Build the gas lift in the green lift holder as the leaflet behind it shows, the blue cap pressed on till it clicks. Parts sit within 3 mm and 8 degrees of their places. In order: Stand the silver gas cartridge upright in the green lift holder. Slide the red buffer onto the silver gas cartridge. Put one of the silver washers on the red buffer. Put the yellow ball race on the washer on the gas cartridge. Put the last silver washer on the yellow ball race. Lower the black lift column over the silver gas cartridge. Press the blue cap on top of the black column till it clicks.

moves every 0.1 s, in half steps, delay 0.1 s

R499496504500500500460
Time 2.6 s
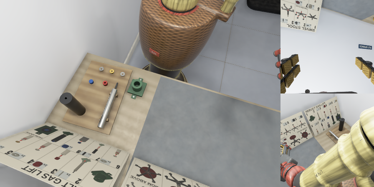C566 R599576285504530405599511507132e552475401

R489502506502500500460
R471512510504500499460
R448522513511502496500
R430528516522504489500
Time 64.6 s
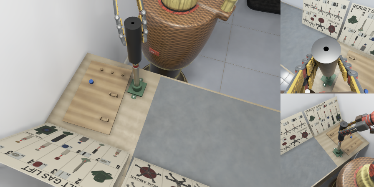C566 R495596340515573433403499478049e552472417

R501514504e486506493
R501516504e482504493
R501518504
R499518504
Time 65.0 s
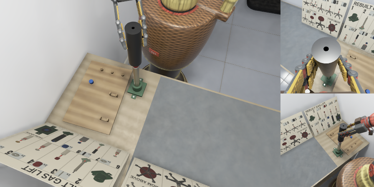C566 R495600340515573433403499478049e549473415

R501518504
R501520504
R501524504
R499526504
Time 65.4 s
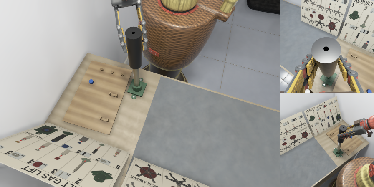C566 R495605340515573433403499478049e546475414

R498532502
R498538502
R501546504
R501554504
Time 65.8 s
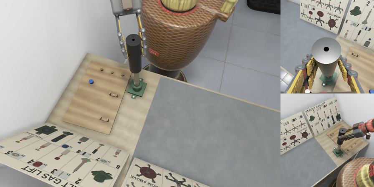C566 R494613340515573433403499478049e540478411

R501558504
R501560504
R499558504
R499556504
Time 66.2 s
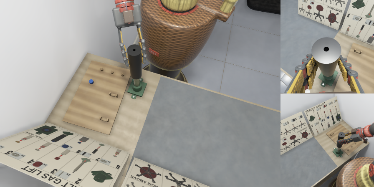C566 R494626340515573433403499478049e532484407

R501550504
R501540504
R501528504e475520489
R501520504
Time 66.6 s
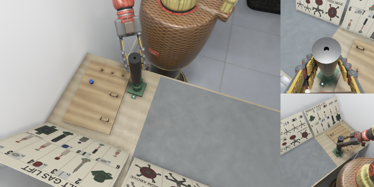C566 R494636340515573433403499478049e525491404

R501516504
R499510504
R500506502
R500502502
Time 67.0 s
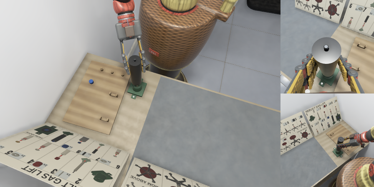C566 R494640340515573433403499478049e521494403

hold
hold
R500496502
hold
hold
R500498502500500500514
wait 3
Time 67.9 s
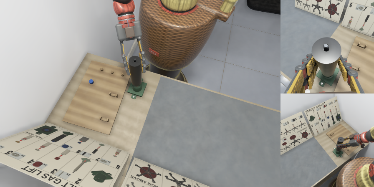C566 R494641340515573433403499478049e521495403

hold
hold
hold
hold
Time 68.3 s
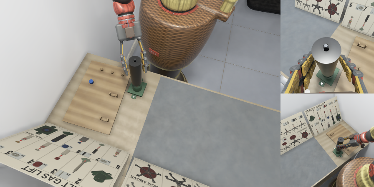C566 R494641340515573433403499478063e521495403

R498488511
R497474523
R486464542
R471462559502504500500
R458480564510510500500
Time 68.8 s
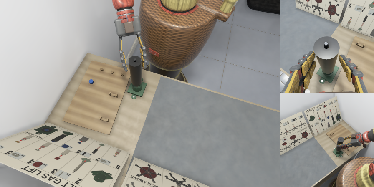C566 R493637344515573433402499478063e523492405

R454512554520518500500
R446540534526522499500
R426550515528524498500
R408548500529524500500e430514465
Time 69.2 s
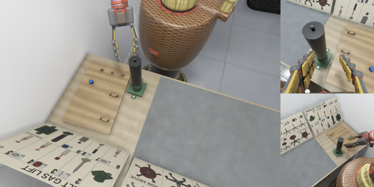C566 R484638354508580440401501488063e521489407

R399544494527524501500
R398540490523522501500
R398542488521522502500
R401544486521520502500
